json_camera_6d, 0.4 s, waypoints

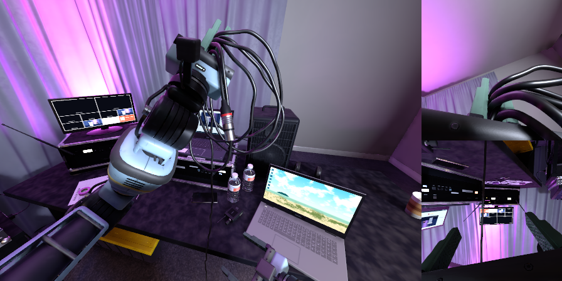R 77 326 436, -67 -8 74, -67 51 -54, 99. L 19 -212 293, 41 -89 21, 86 45 23, 11. Head 14 26. Camera 696, 0 -90 -44
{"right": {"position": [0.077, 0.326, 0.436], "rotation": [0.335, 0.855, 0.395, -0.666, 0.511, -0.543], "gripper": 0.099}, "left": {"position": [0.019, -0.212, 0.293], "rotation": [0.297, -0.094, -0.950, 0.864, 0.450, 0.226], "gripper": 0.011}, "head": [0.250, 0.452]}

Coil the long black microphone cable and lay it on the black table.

{"right": {"position": [0.060, 0.342, 0.443], "rotation": [0.250, 0.913, 0.322, -0.699, 0.400, -0.593], "gripper": 0.099}, "left": {"position": [0.019, -0.213, 0.293], "rotation": [0.295, -0.096, -0.951, 0.864, 0.451, 0.223], "gripper": 0.000}, "head": [0.251, 0.455]}
